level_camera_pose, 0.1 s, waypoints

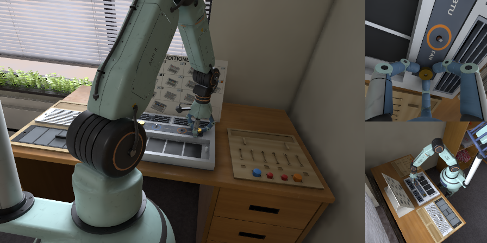R 102 519 729, -1 100 0, 30 0 95, 30, tips 0 -23 133, 20 12 132, -20 11 133. Base. Camera 562, 4 54 84, 100 -7 0
R526630432499600500530500595030t500500500i500500500m500500500 B500500500

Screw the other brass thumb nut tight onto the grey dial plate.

R526630432499600500467500594030
